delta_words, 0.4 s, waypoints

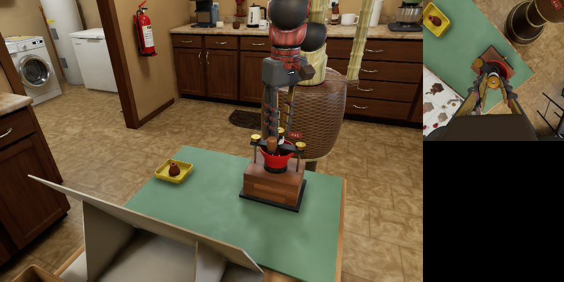R 158 336 625, 0 100 1, 91 -1 41, 30. Camera 1399, -3 51 86, 100 5 0

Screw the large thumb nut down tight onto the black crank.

R left 1 down 1 near 1 tipaway 0 open 13
